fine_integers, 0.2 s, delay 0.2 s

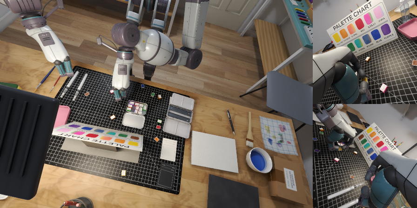R 606 -177 118, 1 1 -100, 70 71 1, 8, tips 24 38 133, 26 78 136, 9 54 93. L 600 38 41, 4 0 -100, -96 -29 -4, 3, tips 24 -41 133, 27 -73 136, 9 -55 80. Base. Camera 948 177 654, -49 5 -87, -21 96 17
60593,-17722,11847,11944,28995,139,769,2435,3819,13317,2604,7842,13582,887,5413,9263,59996,3763,4130,-25041,18577,-530,292,2420,-4062,13343,2670,-7331,13579,866,-5457,8007,0,0,0

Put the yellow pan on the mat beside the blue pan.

60572,-17707,11827,11945,28992,117,736,2441,3826,13318,2589,7839,13573,887,5437,9217,56169,11170,3023,-27205,15059,-304,0,2523,-4665,13101,2743,-6822,13317,866,-5562,7902,0,10,-1
